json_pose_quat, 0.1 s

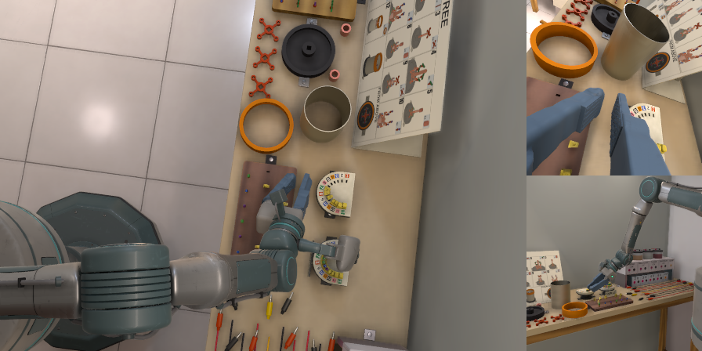R 638 292 82, 19 74 -64, 98 -8 19, 15. Base. Camera 559 135 1301, 0 13 -99, 99 13 1
{"arm": {"position": [0.638, 0.292, 0.082], "rotation": [0.215, -0.638, -0.643, -0.364], "gripper": 0.015}, "base": [0.000, 0.000, 0.000]}

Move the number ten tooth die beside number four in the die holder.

{"arm": {"position": [0.617, 0.293, 0.062], "rotation": [0.216, -0.625, -0.662, -0.352]}}
